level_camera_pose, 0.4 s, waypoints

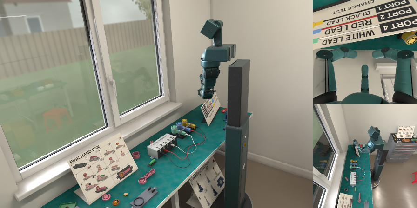R 389 809 2100, -26 95 18, -91 -18 -38, 40, tips 0 -28 136, 25 14 136, -25 14 136. Base. Camera 1803, -4 37 93, 100 10 0
R597702775474595518409482462040t500500500i500500500m500500500 B500500500

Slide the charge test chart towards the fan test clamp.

R606706784490599505417494445040
